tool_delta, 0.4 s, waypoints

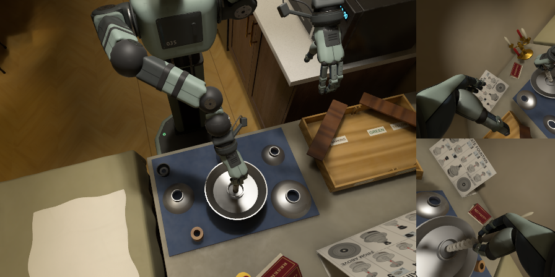R 59 850 329, 0 100 0, 48 0 -88, 15, tips 12 22 104, 18 50 105, 3 48 106, -11 43 102. L 236 553 468, 0 100 0, -23 0 97, 81, tips 13 10 103, 18 -89 104, 3 -89 105, -11 -90 102. Base. Camera 1113, -3 88 47, 100 4 0

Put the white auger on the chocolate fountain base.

R500500502500500500486t501508498i500495499m500498499r500500500 L521474548493508510500 B500500500
